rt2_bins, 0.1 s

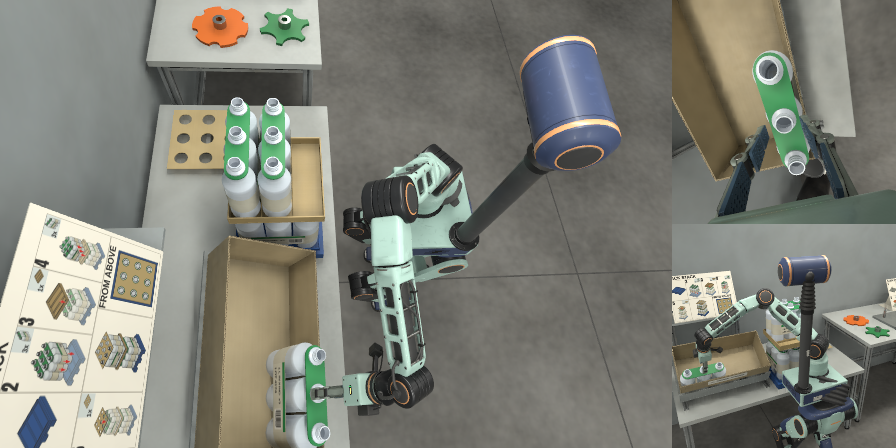R 335 532 891, 50 1 -87, -87 0 -50, 55. Base. Camera 411 549 1941, -10 -40 -91, -99 6 9

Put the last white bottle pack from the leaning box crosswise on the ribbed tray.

0 130 128 124 128 128 128 154 128 128 128
